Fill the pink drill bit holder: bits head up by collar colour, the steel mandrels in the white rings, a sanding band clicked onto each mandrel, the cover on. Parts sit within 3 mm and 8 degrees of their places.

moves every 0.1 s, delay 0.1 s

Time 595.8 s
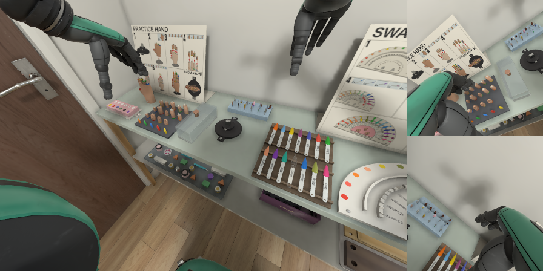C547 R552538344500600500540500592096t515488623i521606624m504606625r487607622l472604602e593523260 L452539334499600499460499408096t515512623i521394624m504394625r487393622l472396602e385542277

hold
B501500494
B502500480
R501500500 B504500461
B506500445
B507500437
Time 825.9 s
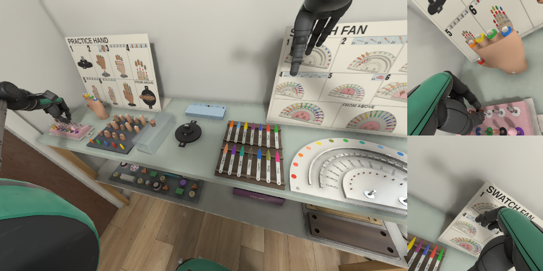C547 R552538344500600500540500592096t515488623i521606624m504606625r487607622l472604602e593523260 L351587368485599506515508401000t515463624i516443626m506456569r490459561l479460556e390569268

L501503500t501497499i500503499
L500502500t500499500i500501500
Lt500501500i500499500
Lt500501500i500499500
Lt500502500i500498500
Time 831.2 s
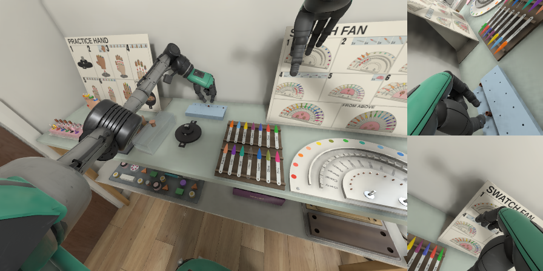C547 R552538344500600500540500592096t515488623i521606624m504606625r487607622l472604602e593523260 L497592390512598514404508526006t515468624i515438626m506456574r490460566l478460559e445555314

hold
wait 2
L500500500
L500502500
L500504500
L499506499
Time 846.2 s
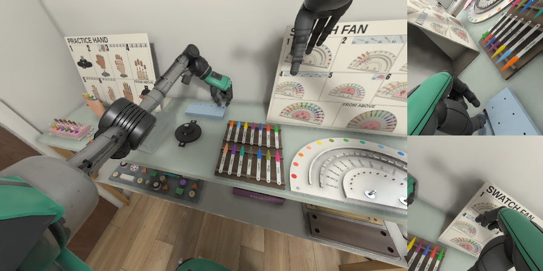C547 R552537344500600500540500592096t515488623i521606624m504606625r487607622l472604602e593523260 L512593384511599510405507529005t515468624i516438626m506457574r490460566l478461559e454555314

L500506499
L499505500
L499504500
L500503500
hold
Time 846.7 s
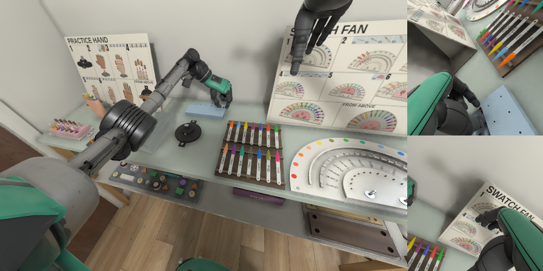C547 R552537344500600500540500592096t515488623i521606624m504606625r487607622l472604602e593523260 L512596384511599510405507529005t515468624i516438626m506457574r490460566l478461559e454556314

hold
hold
Lt500496500i501506499
Lt500495500i501507499
hold
Lt500495500i500504500
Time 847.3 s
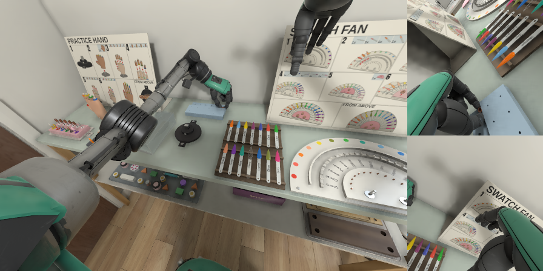C547 R552537344500600500540500592096t515488623i521606624m504606625r487607622l472604602e593523260 L512596384511599510405507529000t515464624i516444625m506457574r490460566l478461559e454556314

Lt500499500i500501500
Lm500500499r500500499
Lm500500498l501500499
L501499500t501497499i501503499r500500498
L501499501i500503499
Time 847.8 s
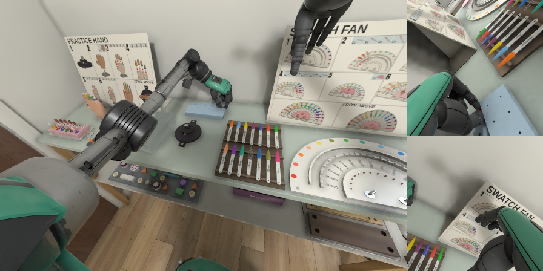C547 R552537344500600500540500592096t515488623i521606624m504606625r487607622l472604602e593523260 L512596384511599510405507529000t515464625i516444626m507457573r491460565l479461558e454556314

L501499503m500500499
L501500503
L501500503t500498500
L501500503t500499500i500502500
Lt500499500i500501500
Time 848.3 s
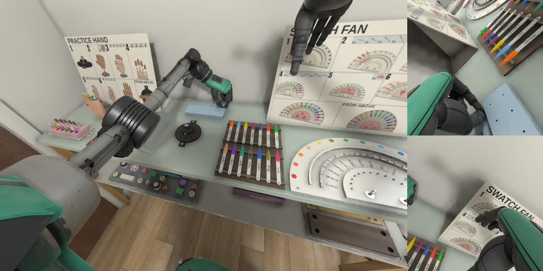C547 R552537344500600500540500592096t515488623i521606624m504606625r487607622l472604602e593523260 L513596386511599510405508529000t515463625i516444626m507457572r491460564l479461558e457553314

Lt500501500i500499500
Lt500502500i500498500
Lt500503500i500497500
Lt500503500i499497500
Lt500503500i499496500m500500501r500500501l500500501
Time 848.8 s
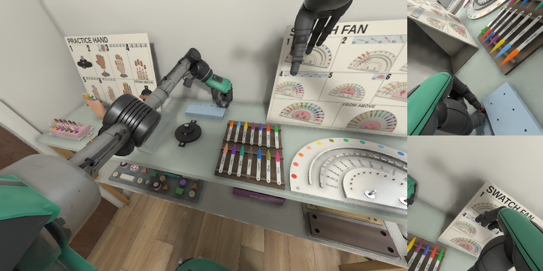C547 R552537344500600500540500592096t515488623i521606624m504606625r487607622l472604602e593523260 L513596386511599510405507529002t515466625i516442626m507457572r491460564l479461558e457553315

Lm500500502
hold
Lr500500501
Li500499500
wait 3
L499499499
L499499498
L499500497
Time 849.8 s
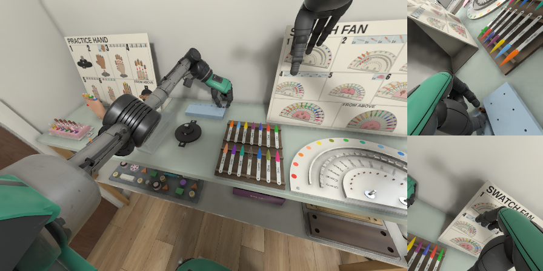C547 R552537344500600500540500592096t515488623i521606624m504606625r487607622l472604602e593523260 L513596386511599510405507529005t515468625i515439626m507457574r491460566l479461559e456553314

L499500497
hold
hold
hold
Lt500494500i501506500
hold
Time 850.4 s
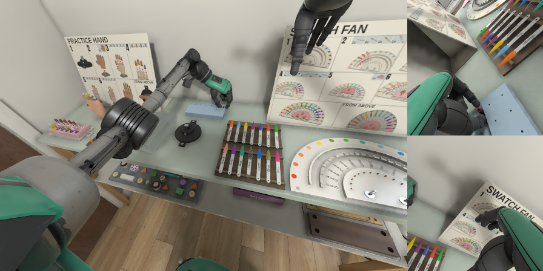C547 R552537344500600500540500592096t515488623i521606624m504606625r487607622l472604602e593523260 L513596385511599510405507529005t515468625i515439626m507457574r491460566l479461559e455555314

Lt500494500i501506500
Lt500498500i500504500
Lt500498499i500503499r499500499
Lm500500499l500500499
hold
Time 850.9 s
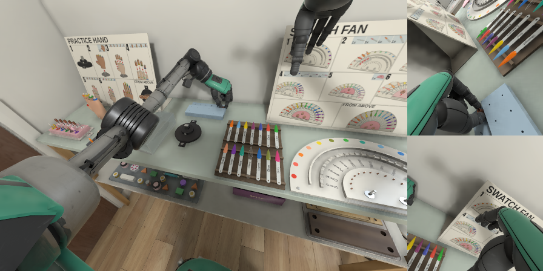C547 R552537344500600500540500592096t515488623i521606624m504606625r487607622l472604602e593523260 L513596385511599510405507529000t515464625i516444626m507457574r490460565l479461559e455555314

Lm500500498r500500499
hold
hold
L500490499t501496499i501503499m500500499r500499499l500500499
L500478499500499500500t501495499i501504499r500499498
L498462499500495499500m500500498l500500498
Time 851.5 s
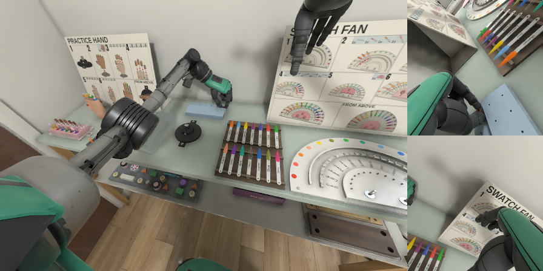C547 R552537343500600500540500592096t515488623i521606624m504606625r487607622l472604602e593523260 L513594385511599510405507529000t515464625i516444626m507456572r490459564l479461558e455554314

L494452498500490500500r500500498
L484448494500485500500e467501500
L474450489500483500500
L461462484499482499500
L453474480499481499500
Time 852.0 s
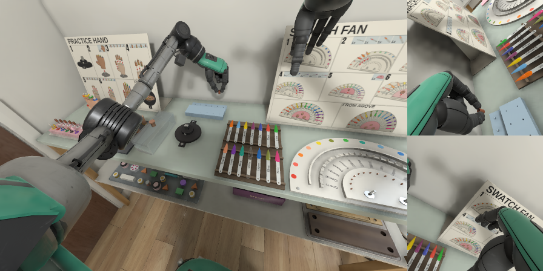C547 R552538344500600500540500592096t515488623i521606624m504606625r487607622l472604602e593523260 L505571382508599512401507508000t515463625i516443626m507456570r490459562l478461556e438556313

L448487479499480499500
L447494478499480500500
L447498479499480500500
L448499480499480500500
L449499482499480500500
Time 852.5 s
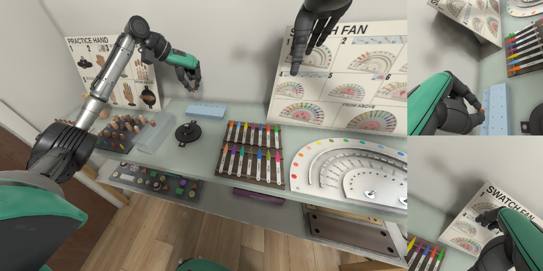C547 R552538344500600500540500592096t515488623i521606624m504606625r487607622l472604602e593523260 L480566371505599514404508474000t515463625i516443626m507456570r490459562l478461556e410561299

L449499483499480500500e448483462
L450499486500480500500e453478461
L453499487500481500500e467491464
L454499489499481500500e483510470
L451501491499480501500e493523475
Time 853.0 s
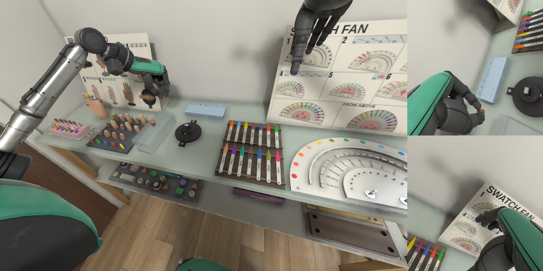C547 R552537344500600500540500592096t515488623i521606624m504606625r487607622l472604602e593523260 L456566363500599515418509443000t515463625i516443626m507456570r490459562l478461556e391557281

L448501494499479501500
L448501495499479501500
L448501497499479500500
L448501498499480501500
L446502500499480501500
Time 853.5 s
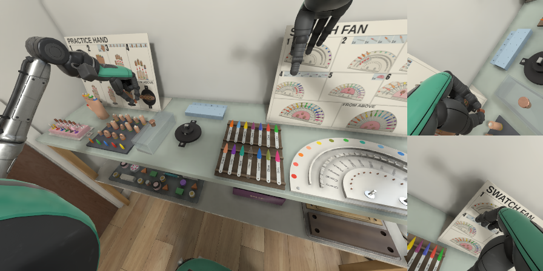C547 R552537344500600500540500592096t515488623i521606624m504606625r487607622l472604602e593523260 L430565360495599514443509418000t515463625i516443626m507456570r490459562l478461556e391568271

L446502502499479501500
L446503504499479500500
L445502505499479500500
L444503506499479501500
L442503507499479501500
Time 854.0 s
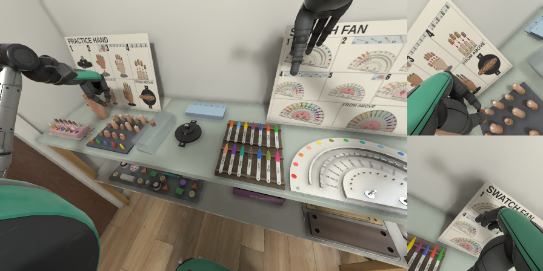C547 R552537344500600500540500592096t515488623i521606624m504606625r487607622l472604602e593523260 L404566361491599511475509404000t515463625i516443626m507456570r490459562l478461556e390570267

L441503507499480501500
L440504506500480500500
L441510506500481500500
L443518506499482500500e497496499
L454530505499484501500
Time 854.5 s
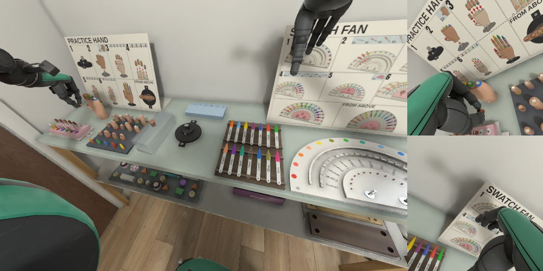C547 R552537344500600500540500592096t515488623i521606624m504606625r487607622l472604602e593523260 L375568364488599507508508401000t515463625i516443626m507456570r490459562l478461556e389568268

L467539503500486501500
L483539501500491501500
L493532500
L499518500
L500508499
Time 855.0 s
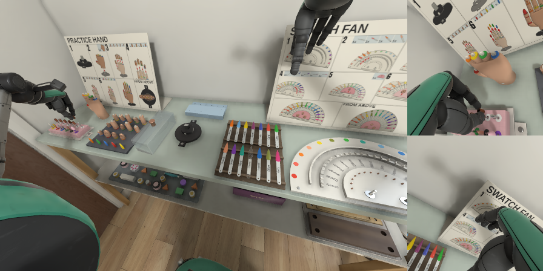C547 R552537343500600500540500592096t515488623i521606624m504606625r487607622l472604602e593523260 L363583365486599505524508403000t515463625i516443626m507456570r490459562l478461556e391572265

hold
hold
hold
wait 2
L502501499
L503502497
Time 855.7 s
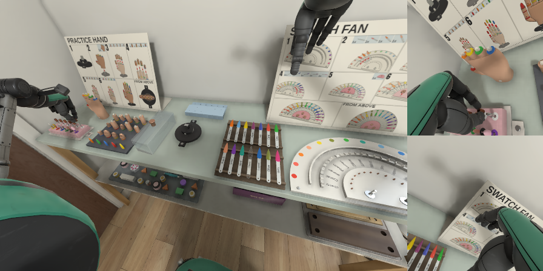C547 R552537343500600500540500592096t515488623i521606624m504606625r487607622l472604602e593523260 L363584365486599505524508403000t515463625i516443626m507456570r490459562l478461556e391573264

L503502497
L501502498
L500502499
L500503499
L500502500
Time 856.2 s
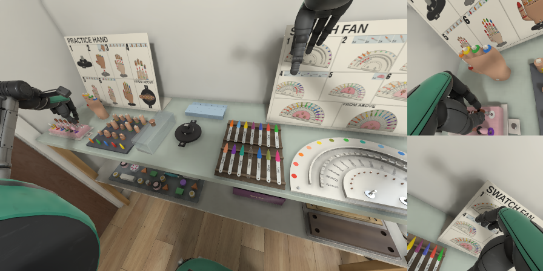C547 R552537343500600500540500592096t515488623i521606624m504606625r487607622l472604602e593523260 L364585364486599505524508403000t515463625i516443626m507456570r490459562l478461556e391574263

L500503500
L500503500
L500504500
L500504500
L500504500m500500499
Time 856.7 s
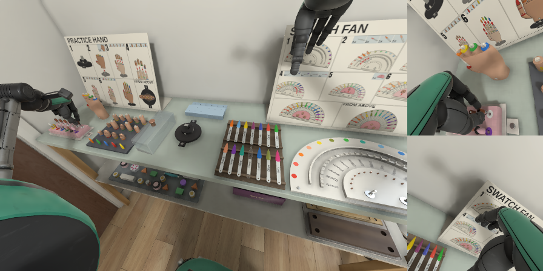C547 R552537343500600500540500592096t515488623i521606624m504606625r487607622l472604602e593523260 L364587364486599505524508403000t515463625i516443626m507456570r490459562l478461556e392575263

Lt500498499i500502499
L500501499t500501500i500499500m500500501
Lm500500501
Lt500502500i500498500
Lt500502500i500498500
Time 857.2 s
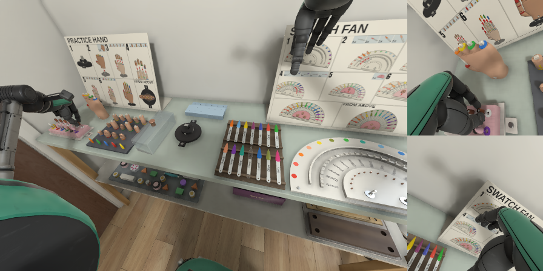C547 R552537343500600500540500592096t515488623i521606624m504606625r487607622l472604602e593523260 L364588364486599505524508403001t515465625i516442626m507456570r490459562l478461556e392575263

Lt500504500i499496500
Lm500500501r500500501l500500501
Lt500502500m500500502r500500502l500500502
hold
Lm500500502r500500502
Lm500500502r500500502l501500502
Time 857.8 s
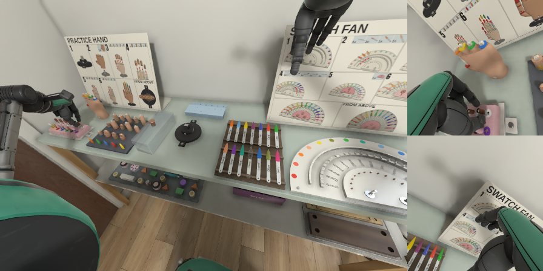C547 R552537343500600500540500592096t515488623i521606624m504606625r487607622l472604602e593523260 L364588364486599505524508403006t515468625i515438626m507456573r490459565l479461559e392575263

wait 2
L500490500i500501500r500500501
L498482500
L489479498500502500500
L476485497500504501500
L460492503499506501500
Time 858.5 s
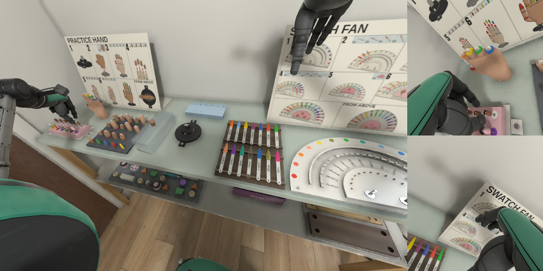C547 R552537343500600500540500592096t515488623i521606624m504606625r487607622l472604602e593523260 L361582364486599505523508403006t515468625i515439626m507456574r490459566l479461560e390572265

L450498512499508502500
L448501521500509503500
L452503524500509503500
L461502521501506503500
L471501514501503502500
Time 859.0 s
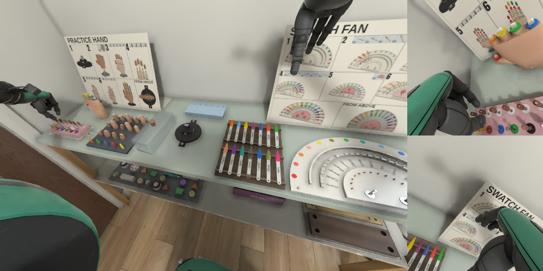C547 R552537343500600500540500592096t515488623i521606624m504606625r487607622l472604602e593523260 L338582371484599505509507401006t515468625i515439626m507456574r490459566l479461560e387553276

L484500507
L492499502
hold
hold
hold
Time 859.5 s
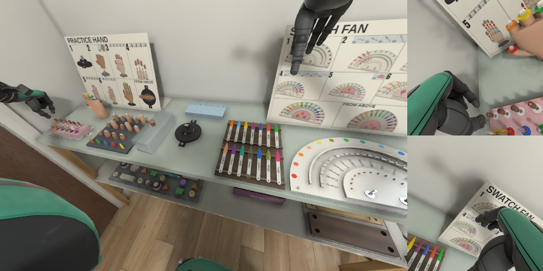C547 R552537343500600500540500592096t515488623i521606624m504606625r487607622l472604602e593523260 L332582374483598506507508401006t515468625i515439626m507456574r490459566l479461560e387548280

hold
hold
L501500500
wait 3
Lt503498500i499495500m499500501
Lt525488497i499480501m499500513r500500502l500500501
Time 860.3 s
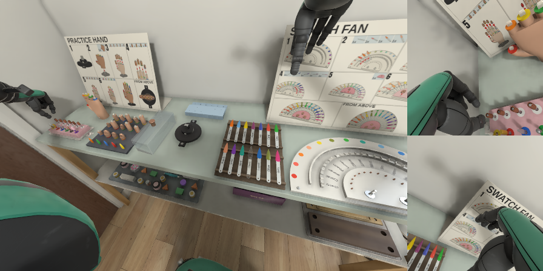C547 R552537343500600500540500592096t515488623i521606624m504606625r487607622l472604602e593523260 L332582374483598506507508401006t515468625i515438626m507456574r490459566l479461560e387548279

Lt545471486i502448493m497478542r499494531l500500513
Lt546455470i506433479m497427547r494455554l493483538
Lt524446458i509444474m497397516r494410537l483445540
Lt497453460i509468478m501418490r496406503l480420512
Lt489472476i506487489r495442482l487434489
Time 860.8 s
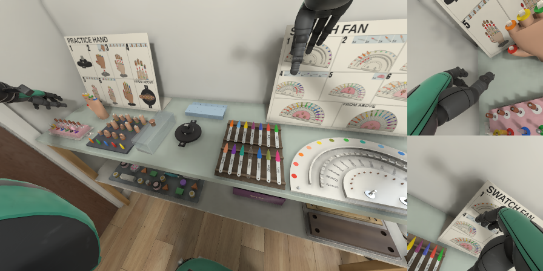C547 R552537343500600500540500592096t515488623i521606624m504606625r487607622l472604602e593523260 L332582374483598506507508401031t567408583i523363603m503361615r484380616l463411604e387548279

Lt495491491i502501501m502490492l497472487
Lt502507506i496519516m500513509r498499499
Lt496521513i491551528m499559517r501539517l502519511
Lt483534513i492578521m500595491r505585502l509554510
Lt470542503i497572508m502584458r507590467l516575481
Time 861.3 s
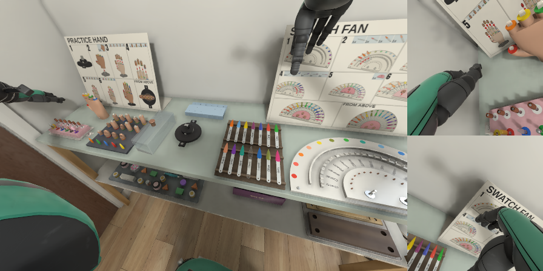C547 R552537343500600500540500592096t515488623i521606624m504606625r487607622l472604602e593523260 L332582374483598506507508401000t553417588i517406627m501412624r485403620l463404602e387548279

Lt469536495i500544498r505556449l515558459
Lt478525493i501518496m502509474r503517461l510525464
Lt489512495i500505499m500501492l504503484
Lt496504496i501505499m500500495r500501495l501500495
L500501500t498502498i500501500m500501497l500499496
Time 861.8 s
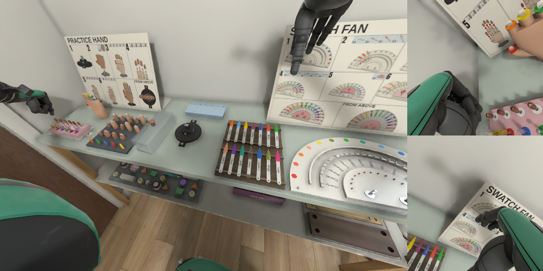C547 R552537343500600500540500592096t515488623i521606624m504606625r487607622l472604602e593523260 L332582374483598506507508401000t522454581i517451625m506456576r490460567l478462563e387548279

L499504498
L499507497
L499507497
L500506499
L500505500
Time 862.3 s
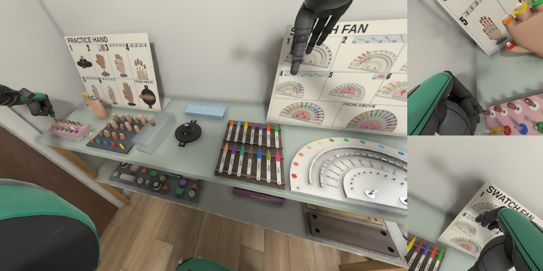C547 R552537343500600500540500592096t515488623i521606624m504606625r487607622l472604602e593523260 L332585373483598506507508401000t521456580i517452625m506456575r490460567l478461560e387550279

L500506500
L500506500
L500508499
L499510498
L499511498
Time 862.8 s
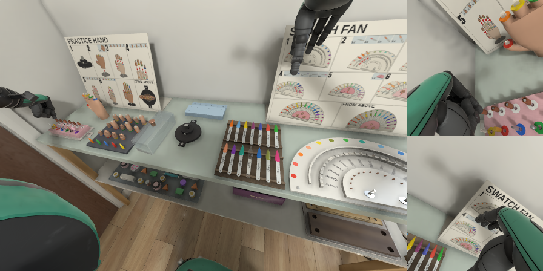C547 R552537344500600500540500592096t515488623i521606624m504606625r487607622l472604602e592523261 L331586374482598508507509401000t521456580i517452624m506456575r490460567l478461560e387552279

L499511499
hold
hold
hold
L499506499
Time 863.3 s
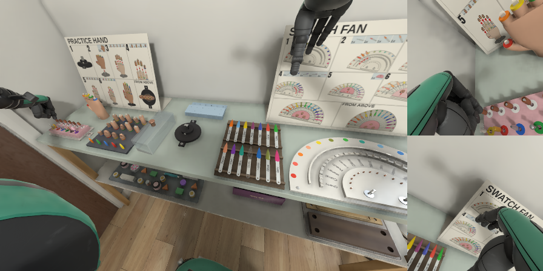C547 R552537344500600500540500592096t515488623i521606624m504606625r487607622l472604602e592523261 L331587374482598508507509401000t521456580i517452625m506456575r490460567l478461560e387552279

L499501499
L499497499
L501493499
L508492498
L515493497e497510488
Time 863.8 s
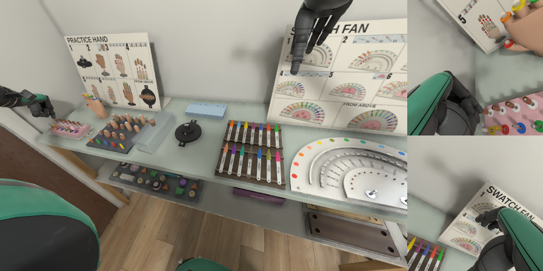C547 R552537343500600500540500592096t515488623i521606624m504606625r487607622l472604602e593523260 L333585373483598507507508401000t521456580i517452625m506456575r490460567l478461560e387552278

L517499496e498514487
L513502496e499512489
L508505498
L503506499
L500507499
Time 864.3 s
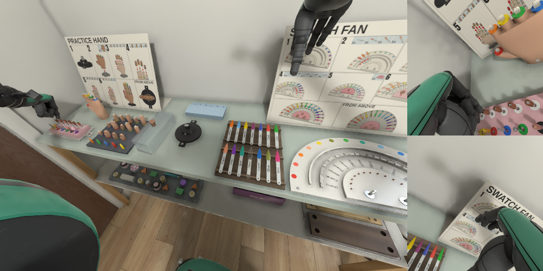C547 R552537344500600500540500592096t515488623i521606624m504606625r487607622l472604602e593523260 L338586372482598507507508401000t521456580i517452625m506456575r490460567l478461560e387557274

L499507498
L500508498
L500511498
L499511499499500500500
Li500501500
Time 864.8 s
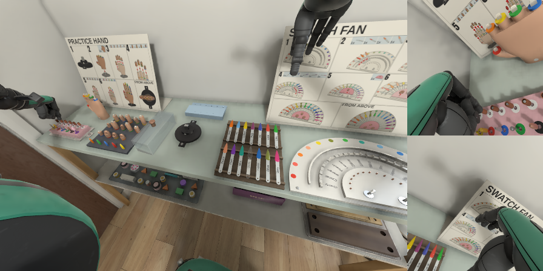C547 R552538344500600500540500592096t515488623i521606624m504606625r487607622l472604602e592523261 L338587372482598508507509401000t521456580i517451625m506456575r490460567l478461560e387558274

hold
hold
L499505498
L499501498
L499497499i500502499
